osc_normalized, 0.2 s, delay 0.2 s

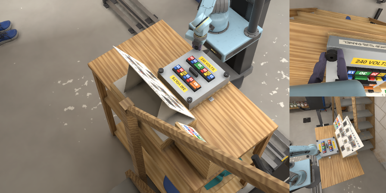R 350 175 85, 1 0 -100, -37 93 0, 25. Base. Camera 1253 1090 1613, -27 -47 -84, -81 59 -6

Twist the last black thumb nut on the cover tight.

[0.030, -0.004, -0.007, -0.001, 0.006, -0.662, 1.00, 0.000, 0.000, 0.000]
